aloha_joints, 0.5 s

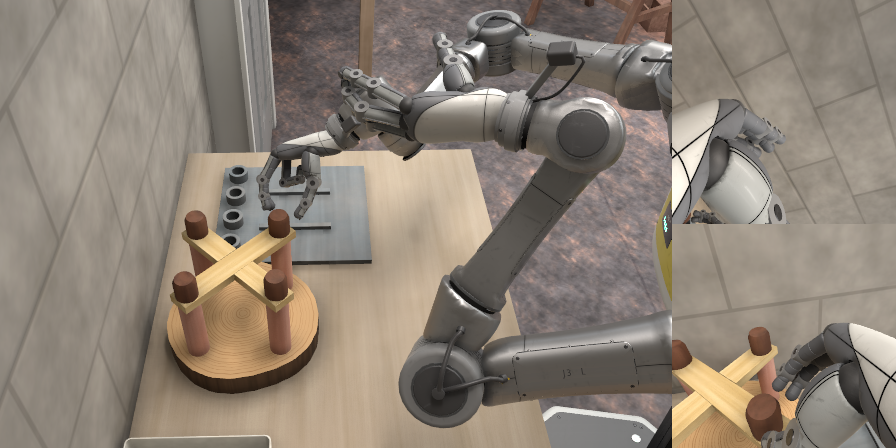R joints 63 53 -66 110 37 -53 111, 734 -88 226, 16 61 -78, 97 -26 0, 40, tips 14 21 134, 26 76 136, 7 76 135, -11 47 61. L joints 65 16 -18 142 10 -110 142, 551 51 605, 57 -82 11, -81 -53 24, 104, tips 9 10 133, 25 -112 135, 6 -113 135, -11 -113 131. Torso joints 703. Camera 514 772 1024, 11 -72 -69, -99 -15 0
[1.136, 0.284, -0.315, 2.484, 0.179, -1.926, 2.472, 1.00, 0.009, 0.010, 0.133, 0.025, -0.112, 0.135, 0.006, -0.113, 0.135, -0.011, -0.113, 0.131, 1.105, 0.933, -1.154, 1.912, 0.641, -0.925, 1.943, 0.38, 0.014, 0.021, 0.134, 0.026, 0.076, 0.136, 0.007, 0.076, 0.135, -0.011, 0.047, 0.061, 0.703]

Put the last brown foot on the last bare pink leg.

[1.135, 0.284, -0.315, 2.483, 0.179, -1.925, 2.471, 1.00, 0.009, 0.010, 0.133, 0.025, -0.112, 0.135, 0.006, -0.113, 0.135, -0.011, -0.113, 0.131, 1.091, 1.171, -1.109, 2.086, 0.760, -0.886, 1.911, 0.51, 0.013, 0.016, 0.134, 0.025, 0.085, 0.135, 0.007, 0.085, 0.135, -0.011, 0.043, 0.071, 0.703]
